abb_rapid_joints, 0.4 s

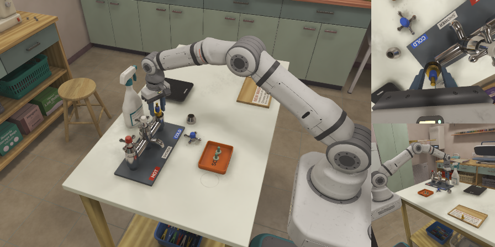R joints 11 55 60 0 64 18, 750 -131 118, 1 0 -100, 49 87 1, 43. Torso joints 580. Base. Camera 279 728 900, 28 -70 -66, -93 -36 -1
MoveAbsJ [10.8,55.2,60.5,0.2,63.9,18.1], vmax, fine, tool0;
g_MoveTo 42.7;
Set_torso [579.8];
Set_base [0.0,0.0,0.0];

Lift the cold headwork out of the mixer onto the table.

MoveAbsJ [10.8,55.0,60.7,0.0,63.8,34.0], vmax, fine, tool0;
Set_base [0.1,0.0,0.0];
